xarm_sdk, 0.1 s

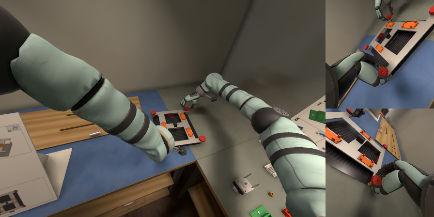R 641 -289 48, 0 0 -100, 24 97 0, 25, tips 12 21 104, 20 59 105, 6 59 105. L 435 -73 49, 0 0 -100, -99 14 0, 25, tips 14 -22 104, 20 -60 105, 5 -60 105. Base. Head -12 30. Camera 192 -21 482, 72 -18 -67, -20 -98 4
right.set_servo_cartesian([641.2, -288.8, 47.7, -179.8, 0.0, 165.9])
right.set_gripper_position(263)
right.move_thumb(12.3, 21.3, 104.3)
right.move_index(19.8, 59.2, 105.2)
right.move_middle(5.7, 58.6, 105.2)
left.set_servo_cartesian([435.3, -73.3, 48.8, 179.8, 0.2, -97.8])
left.set_gripper_position(266)
left.move_thumb(13.5, -22.0, 103.9)
left.move_index(20.0, -59.7, 105.0)
left.move_middle(5.0, -59.9, 104.6)
base.move(0.0, 0.0, 0.0)
head.move(-12.1, 30.0)

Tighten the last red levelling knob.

right.set_servo_cartesian([640.5, -289.6, 47.7, -179.8, -0.1, 147.9])
right.set_gripper_position(98)
right.move_thumb(14.3, 36.3, 100.3)
right.move_index(18.8, 50.1, 103.2)
right.move_middle(4.7, 49.6, 102.2)
left.set_servo_cartesian([435.5, -73.5, 49.4, 179.8, -0.2, -115.3])
left.set_gripper_position(101)
left.move_thumb(14.3, -35.0, 100.5)
left.move_index(19.0, -50.7, 103.0)
left.move_middle(4.9, -51.9, 102.7)
